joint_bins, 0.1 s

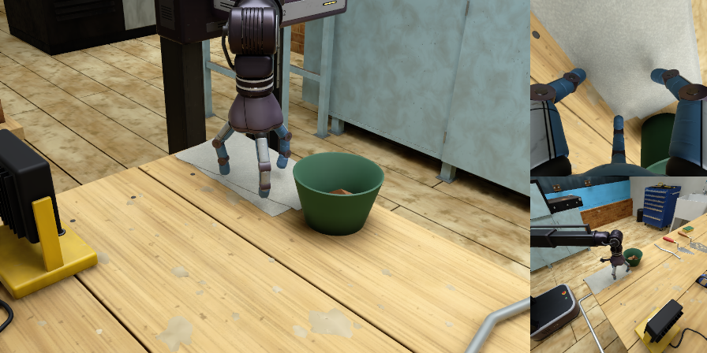R joints 45 215 218 1 -91 -75, 666 -611 883, 0 3 -100, 87 50 2, 99, tips 0 -58 147, 49 29 147, -49 28 147. Torso joints 649. Camera 1331 -1199 1369, -64 59 -49, 67 74 1

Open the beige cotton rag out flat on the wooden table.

128 128 128 128 128 128 178 128 128 128 128 128 128 128 128 128 124
